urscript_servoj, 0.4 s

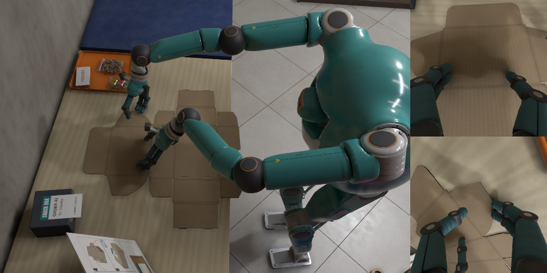R joints 94 26 -79 15 -72 67 -49, 711 -186 27, 19 24 -95, -58 -76 -31, 43, tips 0 -29 145, 12 30 147, -12 31 147. L joints 91 23 -82 68 -138 61 -19, 666 -16 22, 63 -3 -78, -12 -99 -6, 100, tips 0 59 146, 12 -56 147, -12 -60 147. Torso joints 450. Base. Camera 552 753 1171, -7 -58 -81, -100 5 4
servoj([1.6423, 0.4595, -1.3784, 0.2592, -1.2536, 1.1642, -0.8616]) # right
rq_move(169) # right
set_thumb([0.000, -0.029, 0.145]) # right
set_index([0.012, 0.030, 0.147]) # right
set_middle([-0.012, 0.031, 0.147]) # right
servoj([1.5903, 0.4054, -1.4238, 1.1804, -2.4043, 1.0668, -0.3269]) # left
rq_move(53) # left
set_thumb([0.000, 0.059, 0.146]) # left
set_index([0.012, -0.056, 0.147]) # left
set_middle([-0.012, -0.060, 0.147]) # left
set_torso([0.450])
set_base([0.000, 0.000, 0.0000])

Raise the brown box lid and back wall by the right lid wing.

servoj([1.6205, 0.5435, -1.3748, 0.4257, -1.2566, 1.0963, -0.7959]) # right
rq_move(202) # right
set_thumb([0.000, -0.029, 0.146]) # right
set_index([0.012, 0.025, 0.146]) # right
set_middle([-0.012, 0.023, 0.146]) # right
servoj([1.5762, 0.3977, -1.4324, 1.1598, -2.4007, 1.0549, -0.3340]) # left
rq_move(88) # left
set_thumb([0.000, 0.053, 0.147]) # left
set_index([0.012, -0.053, 0.147]) # left
set_middle([-0.012, -0.053, 0.147]) # left
set_torso([0.449])
set_base([0.000, 0.000, 0.0005])
